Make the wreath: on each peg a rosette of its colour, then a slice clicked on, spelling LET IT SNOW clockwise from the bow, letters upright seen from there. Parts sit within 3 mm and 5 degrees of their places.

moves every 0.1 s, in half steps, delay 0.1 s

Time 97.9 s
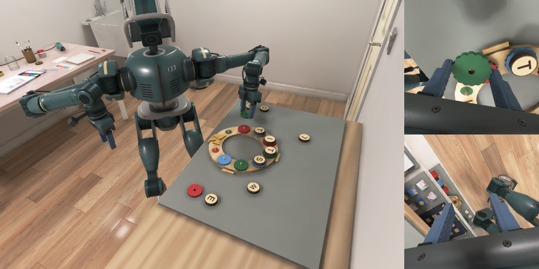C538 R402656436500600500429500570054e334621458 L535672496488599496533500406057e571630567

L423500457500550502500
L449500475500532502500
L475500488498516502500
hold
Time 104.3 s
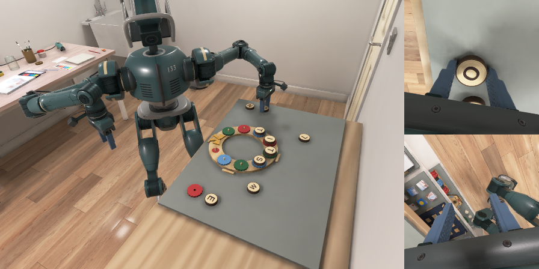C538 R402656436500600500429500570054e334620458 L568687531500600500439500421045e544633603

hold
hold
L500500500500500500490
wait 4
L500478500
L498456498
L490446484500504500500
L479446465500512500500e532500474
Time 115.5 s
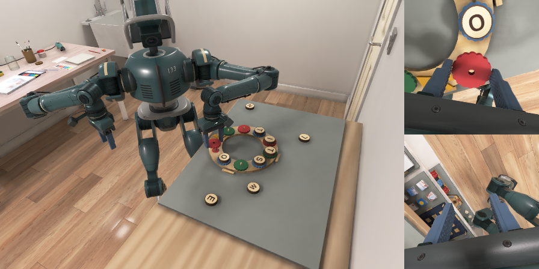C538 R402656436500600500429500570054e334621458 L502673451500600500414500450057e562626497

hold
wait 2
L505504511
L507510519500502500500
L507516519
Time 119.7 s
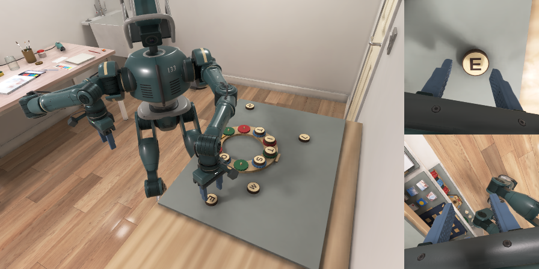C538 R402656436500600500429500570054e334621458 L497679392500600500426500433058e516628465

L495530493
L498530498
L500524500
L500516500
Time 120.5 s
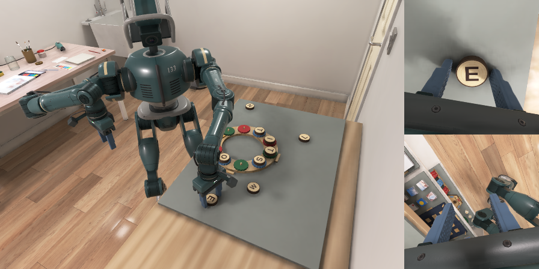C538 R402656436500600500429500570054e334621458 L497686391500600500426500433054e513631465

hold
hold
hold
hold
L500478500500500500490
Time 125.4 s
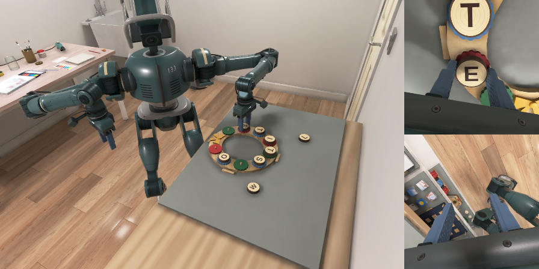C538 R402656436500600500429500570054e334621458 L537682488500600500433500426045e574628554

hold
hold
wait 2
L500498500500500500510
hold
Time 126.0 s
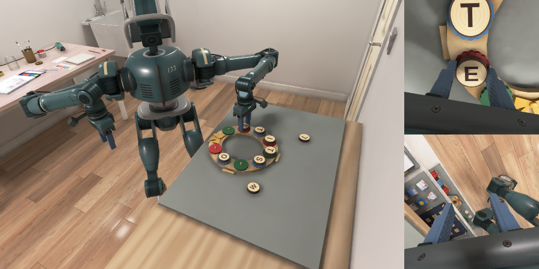C538 R402656436500600500429500570054e334621458 L537681488500600500433500426051e574628554

hold
hold
L500496500
L498478500
L502462500500498500500
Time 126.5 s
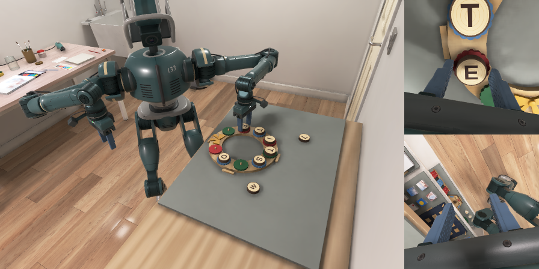C538 R402656436500600500429500570054e334621458 L537680488500600500433500426055e574628554

L517468496500488502500
L540482489502474502500
L575492480503450505500
L607498473503430506500
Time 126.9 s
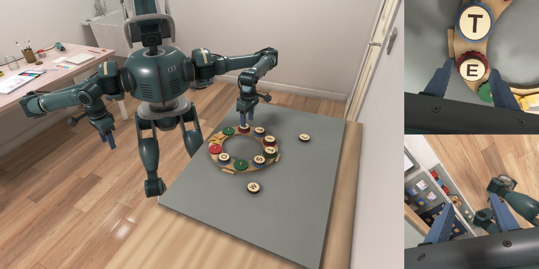C538 R402656436500600500429500570054e334621458 L543674486499600501444500417055e574628555

L624500469501420506500
L628502466501414506503
L630502466501412508500
L630502466499414508500
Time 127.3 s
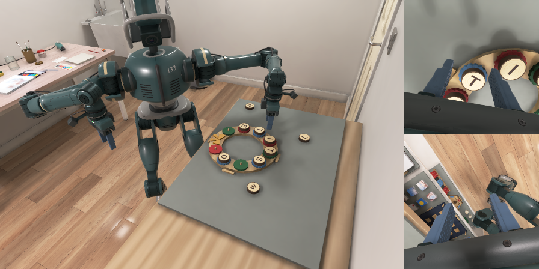C538 R402656436500600500429500570054e334621458 L569674479492600500502500400058e574628553

L626510465497416506500
L618518468495422503500
L588520476496442501500
Re500500502 L557520486498462500500e501496478
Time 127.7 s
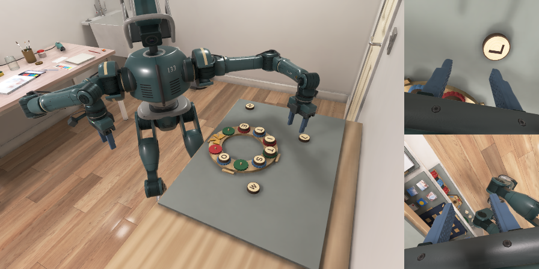C538 R402656436500600500429500570054e334621458 L595676472489599493558500418058e575629546

L527514492
L508504497498494498500
hold
L500500500500500500500
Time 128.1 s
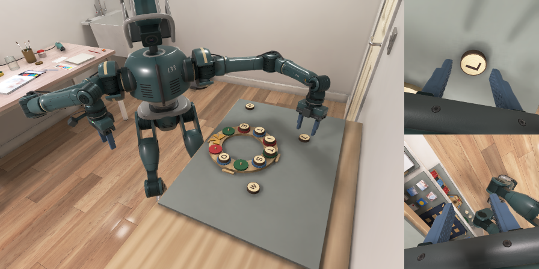C538 R402656436500600500429500570054e334621458 L600678470490599491568500426058e575628544

hold
hold
L499506494
L495512489
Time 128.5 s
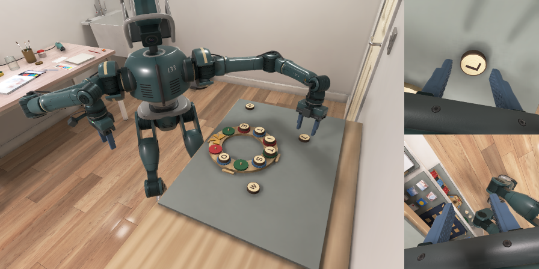C538 R402656436500600500429500570054e334621458 L601679470490599491568500426058e575628544

L495518489
L497520494
L500524498
L500526500
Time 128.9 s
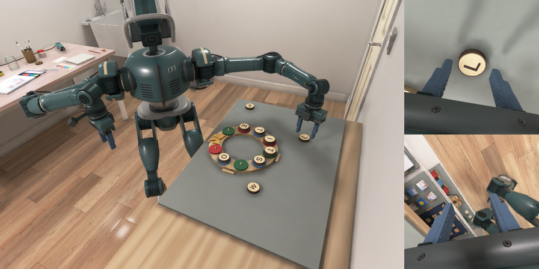C538 R402656436500600500429500570054e334621458 L600683468490599491568500426058e575629543

L500522500
L500514500
L500508500
hold
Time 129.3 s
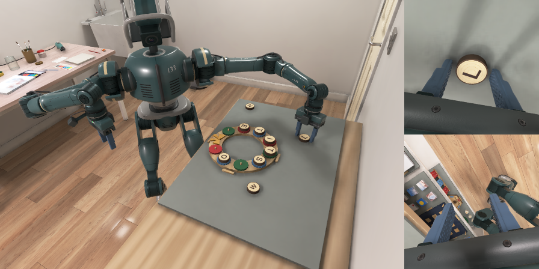C538 R402656436500600500429500570054e334621458 L600687468490599491568500426058e575630542

L500500500
L500498500500500500479
hold
hold
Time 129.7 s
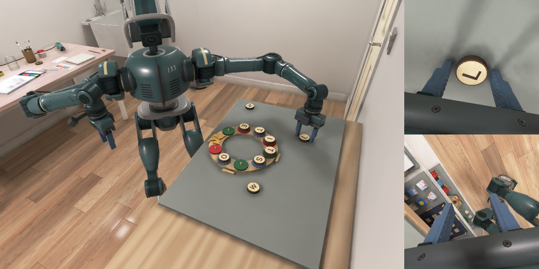C538 R402656436500600500429500570054e334621458 L600687468490599491568500426050e575630542

hold
hold
hold
L500480500
L498458500500502500500
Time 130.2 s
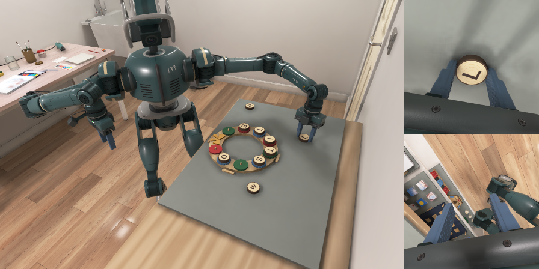C538 R402656436500600500429500570054e334621458 L600686468490599491567500426045e575629543

L486444502500512500500
L469444506500528500500
L444456512500554500500
L419470515502576500500
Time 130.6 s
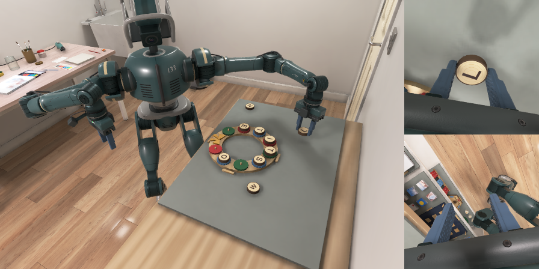C538 R402656436500600500429500570054e334621458 L595675469489599492555499417045e575628545

L407486517502586502500
L400496518502592502500
L398502520502594502500
L400500520502594502500
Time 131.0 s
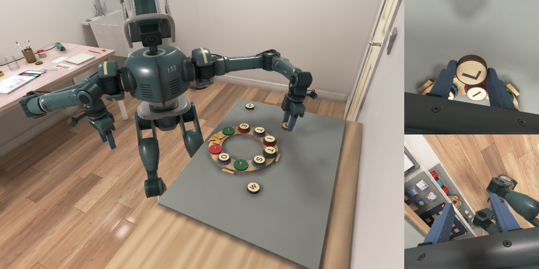C538 R402656436500600500429500570054e334621458 L575672473487599501493500400045e575628548

L400500520502594502500
L398502518502594500500
L398502518500592500500
Re500500502 L398500518500592502500e502494472
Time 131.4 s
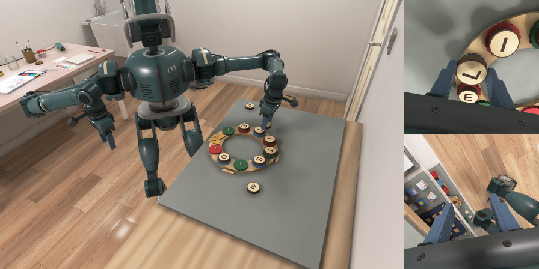C538 R402656436500600500429500570054e334621458 L553672478491599510430500429045e575628545

L398500520502592502500
L400498518502592500500
L402500519502590500500
L411500518500582502500
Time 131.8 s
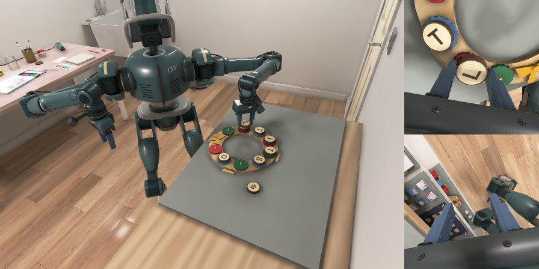C538 R402656436500600500429500570054e334621458 L532672483499599514400501491045e575627535

L434500513500562502500
L456500508502540502500
L479500503502518500500
L494500501500504500500
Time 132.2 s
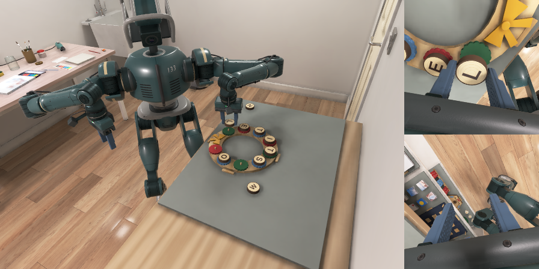C538 R402656436500600500429500570054e334621458 L519672486504599513405500532045e574627526

Le501494504
hold
hold
hold
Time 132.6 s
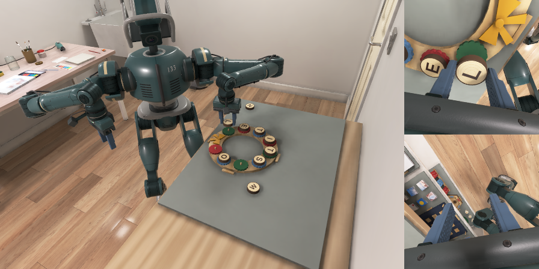C538 R402656436500600500429500570054e334620458 L519672486504599513405500532045e574626527

hold
L502514502
L503528505
L503532505
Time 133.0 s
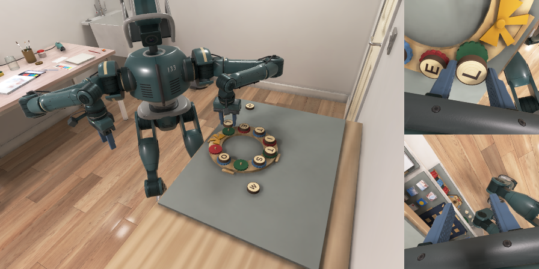C538 R402656436500600500429500570054e334621458 L519675486504599513405500532045e574627528

L502528502
L500524500
L500524500
L500522500
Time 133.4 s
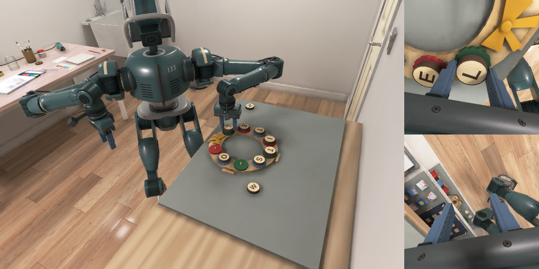C538 R402656436500600500429500570054e334620458 L519681486504599513405500532045e574629528

L500520500
hold
hold
L502502500
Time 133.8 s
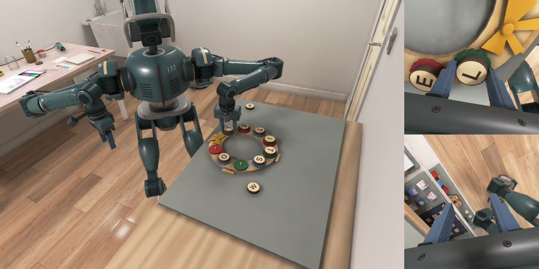C538 R402656436500600500429500570054e334620458 L519682486504599513405500532045e574630528

L500494500
L500492500
hold
hold
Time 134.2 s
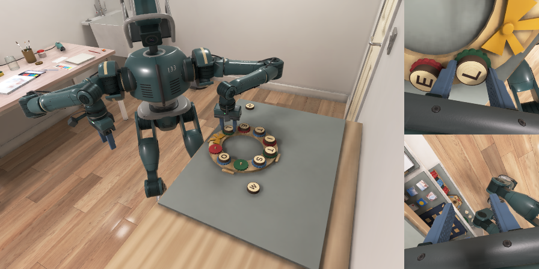C538 R402656436500600500429500570054e334621458 L519681486504599513405499532045e574630528

hold
L500498500
L500500500500502498510
hold
L500500500498500500500
hold
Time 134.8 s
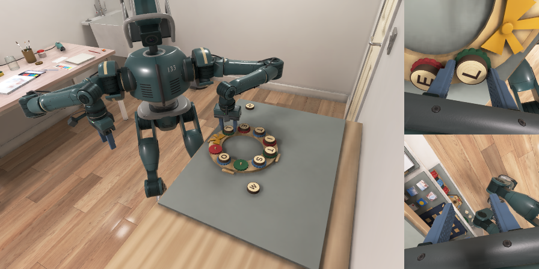C538 R402656436500600500429500570054e334620458 L519681486505599513405500532055e574630528

L500496500
L500478500
L502462502502498500500
L510466514502488500500
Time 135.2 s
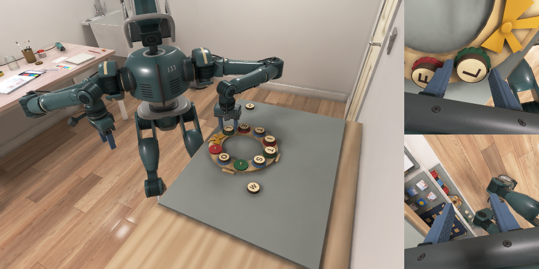C538 R402656436500600500429500570054e334620458 L519678486504599513405500532055e574628528

L524478530502474500500
L547490555504452499500
L566498576506434499500
L576500593508422501500
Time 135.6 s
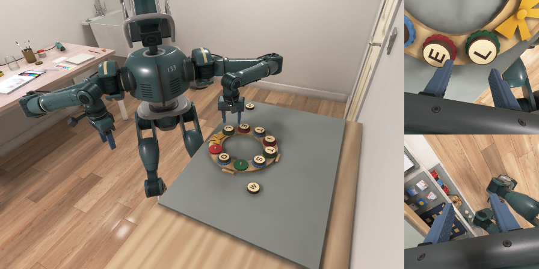C538 R402656436500600500429500570054e334621458 L527674495501599516400500506055e575628547

Re500500500 L578500604508418501503e459508676
L571500615508416501500
Re500500500 L559502623508416503500e405490672
L551506622506420503500e386460652
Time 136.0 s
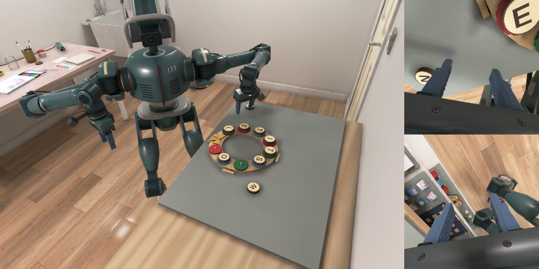C538 R402656436500600500429500570054e334621459 L542674517488598518415499447058e561628586

L545512613506426503500e384458619
L532518585504444503500e410480576
L521518553502466500500
L511512526502484500500
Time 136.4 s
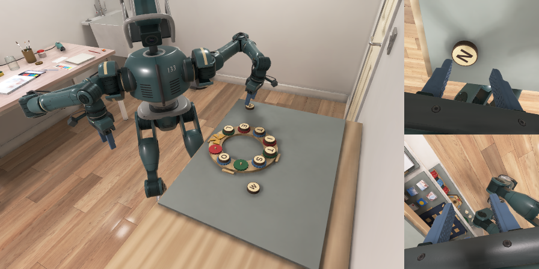C538 R402656436500600500429500570054e334620459 L550677538478597512450499413058e541622605

hold
hold
hold
L499512494
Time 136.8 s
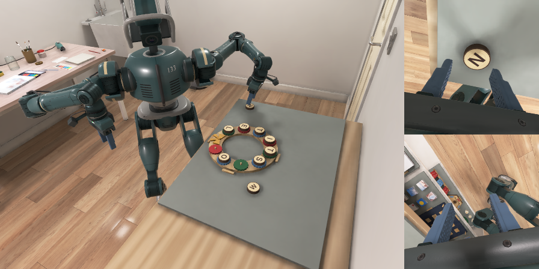C538 R402656436500600500429500570054e334620459 L551678540477597512454500411058e540622605

L495526489
L497534492
L499534496
L500526500
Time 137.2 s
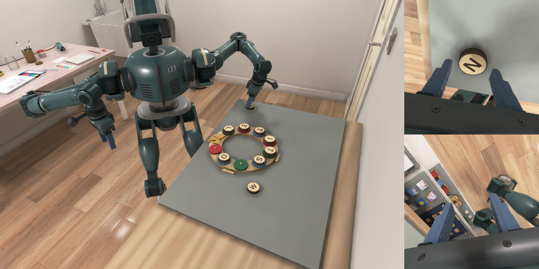C538 R402656436500600500429500570054e334620459 L551684538477597512454500411058e543622604

L500518500
hold
L500502500
L500500500500500500479
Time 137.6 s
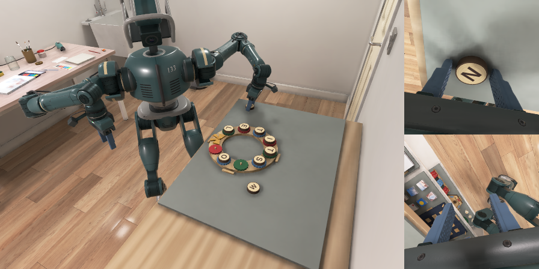C538 R402656436500600500429500570054e334620459 L550687538477597512454500411058e543622604

hold
hold
hold
hold
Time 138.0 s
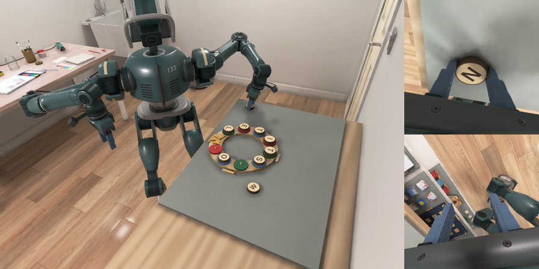C538 R402656436500600500429500570054e334620459 L550687538477597512454500411045e543622604

hold
hold
L500500500500500500490
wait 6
L500480500
L501456496e497504504
L497444481500504500500
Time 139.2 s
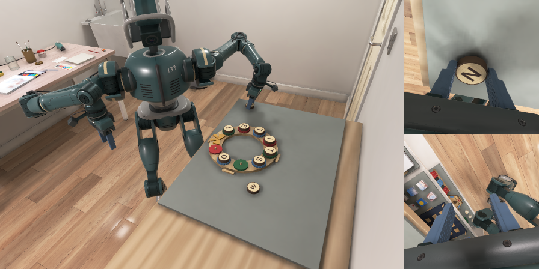C538 R402656436500600500429500570054e334620459 L551683538477597512453500411044e542622604

L490444458500512500500
L483456421500522500500
L477470390500532500500
L473488373500536500500
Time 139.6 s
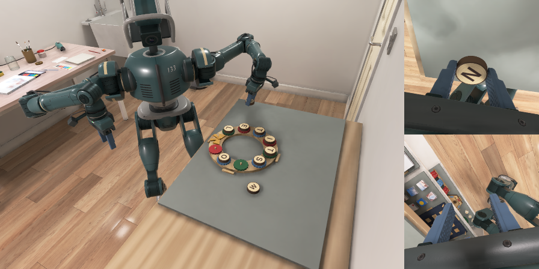C538 R402656436500600500429500570054e334620459 L547673523480597516440500420044e558622590

L472498367500538502500
L473502365500538502500
L473502365498538500500
L471502365498540500500
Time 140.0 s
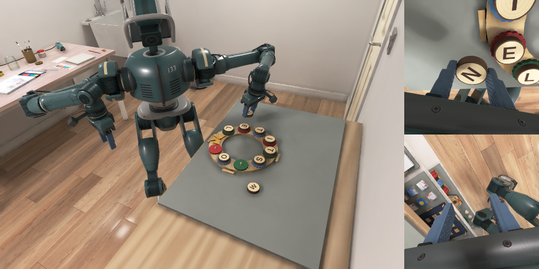C538 R402656436500600500429500570054e334620459 L541672494484596521420500440044e574628554

L471500365498540500500e507522335
L470502367498538500500e488510345
L473500365498538500500e471506350
L472502367500540500500e459488361
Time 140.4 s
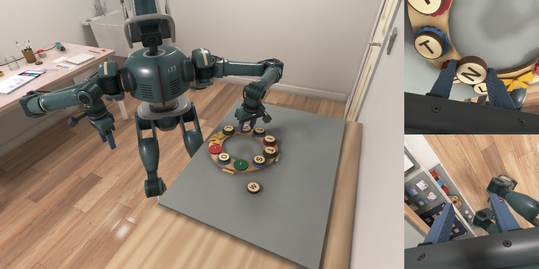C538 R402656436500600500429500570054e334621458 L535672465491596525406500466044e572631519

Re500498500 L474502367498540500500e447468373
Re500498500 L476500371498538500500e437458386
L478502382498536500500e432470397
L487502409498526498500
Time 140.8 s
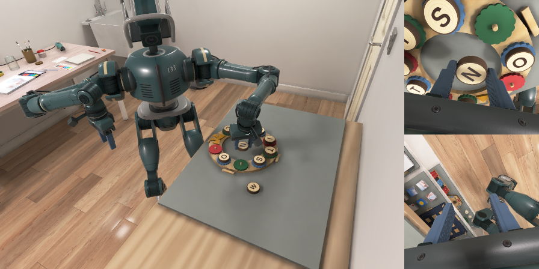C538 R402656436500600500429500570054e334620459 L528672438498596527400499494044e559625493

L492500442498516498500
L498500473498508500500
hold
L504502499
